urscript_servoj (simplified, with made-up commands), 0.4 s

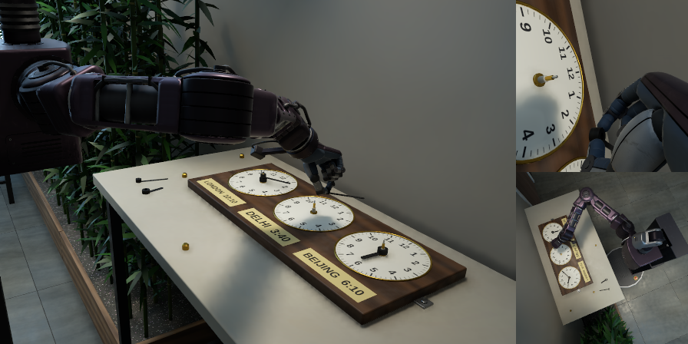R joints 110 68 -123 112 48 -49 29, 528 -318 96, 19 -41 -89, 91 42 0, 4, tips 15 26 90, 16 48 91, 5 38 54, -8 35 48, -18 35 44. Torso joints 640. Base. Camera -82 -966 474, 52 77 -36, 84 -55 3
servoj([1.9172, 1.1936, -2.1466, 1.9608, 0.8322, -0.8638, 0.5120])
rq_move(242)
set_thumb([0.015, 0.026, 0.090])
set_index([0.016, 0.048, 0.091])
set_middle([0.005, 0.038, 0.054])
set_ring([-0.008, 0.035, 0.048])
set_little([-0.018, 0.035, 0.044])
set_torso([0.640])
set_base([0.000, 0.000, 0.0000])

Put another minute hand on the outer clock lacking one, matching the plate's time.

servoj([1.8752, 1.2774, -2.1380, 1.7247, 0.8932, -0.7654, 0.3548])
rq_move(255)
set_thumb([0.015, 0.030, 0.089])
set_index([0.016, 0.045, 0.090])
set_middle([0.005, 0.037, 0.055])
set_ring([-0.009, 0.034, 0.049])
